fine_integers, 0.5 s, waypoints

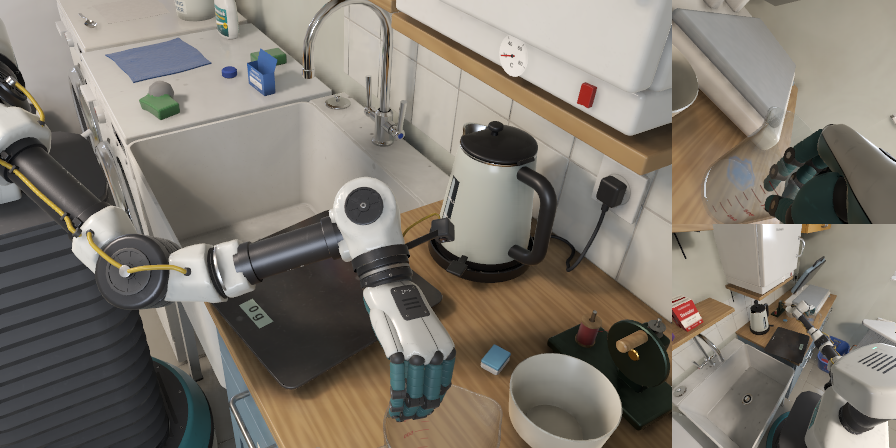R 376 -772 1021, -21 -28 -94, 5 -96 28, 0, tips 17 37 125, 27 52 125, 4 50 123, -12 53 122, -26 61 109. Camera 93 -1108 1605, 37 70 -61, 88 -47 0
37550,-77166,102084,28379,280,-3126,0,1733,3659,12454,2718,5152,12492,372,5046,12321,-1247,5301,12188,-2625,6101,10908

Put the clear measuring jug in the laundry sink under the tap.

38078,-76050,106254,28296,713,-3130,0,1836,6947,10926,1919,3441,11688,437,4801,12187,-1176,4782,11964,-2767,5944,10853
